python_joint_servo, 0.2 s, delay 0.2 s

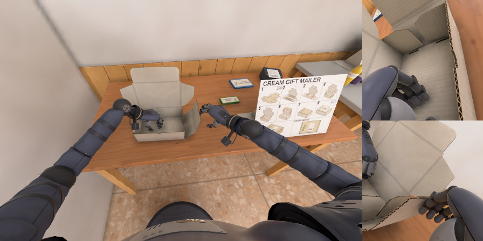R joints 11 56 -31 122 31 -27 24, 511 -175 882, 45 30 -84, 71 45 54, 55, tips 15 12 124, 21 82 126, 4 82 125, -13 83 122, -28 85 109. L joints 40 26 -43 86 65 -70 -34, 550 80 798, 0 -1 -100, -35 94 -1, 25, tips 16 -27 125, 21 -67 126, 4 -67 125, -12 -68 121, -28 -70 109. Torso joints 663. Base. Head -7 51. Camera 120 -10 1369, 63 -7 -77, -12 -99 0
right.servo_j([0.188, 0.970, -0.536, 2.129, 0.535, -0.471, 0.417])
right.gripper.move(0.055)
right.move_thumb(0.015, 0.012, 0.124)
right.move_index(0.021, 0.082, 0.126)
right.move_middle(0.004, 0.082, 0.125)
right.move_ring(-0.013, 0.083, 0.122)
right.move_little(-0.028, 0.085, 0.109)
left.servo_j([0.705, 0.456, -0.758, 1.508, 1.138, -1.219, -0.593])
left.gripper.move(0.025)
left.move_thumb(0.016, -0.027, 0.125)
left.move_index(0.021, -0.067, 0.126)
left.move_middle(0.004, -0.067, 0.125)
left.move_ring(-0.012, -0.068, 0.121)
left.move_little(-0.028, -0.070, 0.109)
torso.move(0.663)
base.move(0.000, 0.000, 0.000)
head.move(-0.120, 0.888)

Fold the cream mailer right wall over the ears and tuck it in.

right.servo_j([0.361, 0.849, -0.667, 2.104, 0.586, -0.538, 0.335])
right.gripper.move(0.056)
right.move_thumb(0.015, 0.011, 0.124)
left.servo_j([0.683, 0.449, -0.766, 1.462, 1.136, -1.190, -0.634])
left.gripper.move(0.027)
left.move_thumb(0.012, -0.025, 0.126)
left.move_index(0.021, -0.066, 0.126)
torso.move(0.662)
